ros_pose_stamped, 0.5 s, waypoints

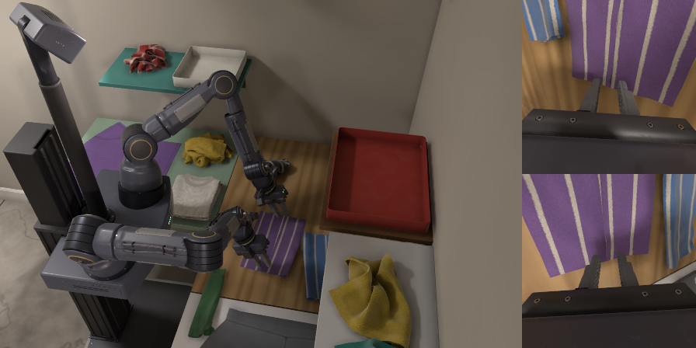R 502 26 783, 43 -5 -90, 90 -10 43, 26. L 534 260 782, 43 -5 -90, -90 11 -43, 26. Base. Camera 681 -927 2154, -13 70 -70, 99 16 -2
right_pose: {position: {x: 0.5022, y: 0.0256, z: 0.7835}, orientation: {x: 0.727, y: 0.649, z: 0.147, w: 0.167}}
right_gripper: {position: 0.0259}
left_pose: {position: {x: 0.5340, y: 0.2595, z: 0.7820}, orientation: {x: -0.648, y: 0.729, z: -0.165, w: 0.146}}
left_gripper: {position: 0.0260}
base: {forward: 0.0000, left: 0.0000, turn_left: 0.000}

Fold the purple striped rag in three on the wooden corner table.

right_pose: {position: {x: 0.4826, y: 0.0279, z: 0.8090}, orientation: {x: 0.741, y: 0.660, z: 0.083, w: 0.092}}
right_gripper: {position: 0.0349}
left_pose: {position: {x: 0.5127, y: 0.2608, z: 0.8093}, orientation: {x: -0.659, y: 0.742, z: -0.091, w: 0.084}}
left_gripper: {position: 0.0350}
base: {forward: 0.0003, left: 0.0000, turn_left: 0.000}
